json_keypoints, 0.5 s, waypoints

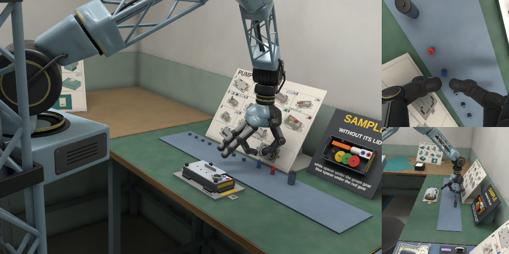R 761 -216 56, 0 -1 -100, -68 73 -1, 12, tips 0 -19 158, 30 125 157, 0 17 160, -30 125 157. Camera -465 -759 579, 79 53 -32, 57 -82 5
{"arm": {"points": [760.3, -215.7, 175.5, 771.7, -228.0, 55.6, 749.7, -204.5, 55.4], "thumb": [0.0, -18.8, 157.6], "index": [30.3, 124.8, 156.7], "middle": [0.0, 16.8, 159.6], "ring": [-30.3, 124.8, 156.8]}}

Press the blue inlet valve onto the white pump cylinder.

{"arm": {"points": [762.4, -216.1, 151.0, 774.0, -228.5, 31.2, 751.8, -204.9, 30.9], "thumb": [0.0, -18.9, 157.7], "index": [30.3, 124.9, 156.6], "middle": [0.0, 16.9, 159.6], "ring": [-30.3, 125.1, 157.2]}}
